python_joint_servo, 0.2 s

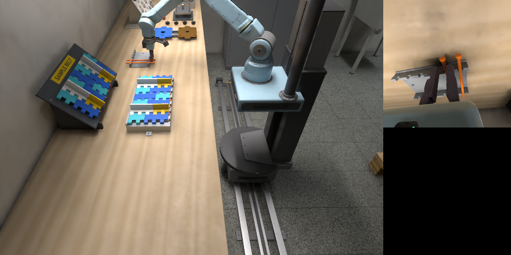R joints 24 49 18 83 -33 60 -19, 640 -145 45, 0 0 -100, -2 100 0, 16. Torso joints 484. Base. Camera 407 1194 738, 1 -73 -68, -100 0 -1
arm.servo_j([0.427, 0.858, 0.307, 1.441, -0.573, 1.041, -0.330])
arm.gripper.move(0.016)
torso.move(0.484)
base.move(0.000, 0.000, 0.000)

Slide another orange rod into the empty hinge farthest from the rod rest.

arm.servo_j([0.437, 0.881, 0.326, 1.444, -0.597, 1.017, -0.300])
